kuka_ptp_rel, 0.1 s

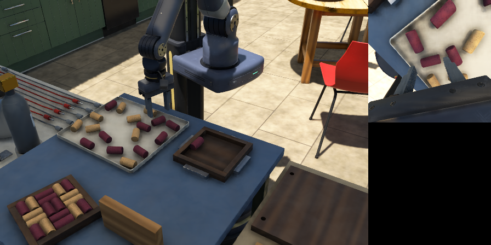R joints 75 39 99 1 42 -74, 169 -393 64, 1 1 -100, -2 -100 -1, 58. Torso joints 540. Base. Camera 1018 -954 692, -65 51 -56, 63 77 -3

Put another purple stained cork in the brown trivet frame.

PTP_REL {A1 0.20, A2 0.05, A3 0.08, A4 0.00, A5 -0.13, A6 -0.19}
